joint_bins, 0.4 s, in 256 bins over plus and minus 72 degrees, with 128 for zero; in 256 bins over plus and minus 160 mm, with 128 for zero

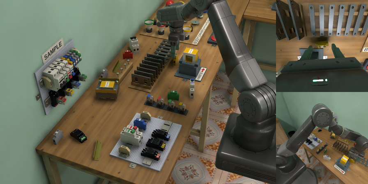R joints 38 57 59 0 63 138, 520 -446 69, 0 0 -100, 6 -100 0, 66. Torso joints 465. Base. Camera 62 1037 1058, 32 -71 -63, -92 -39 -3

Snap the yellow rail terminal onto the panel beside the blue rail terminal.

128 134 130 128 120 127 154 128 128 128 128
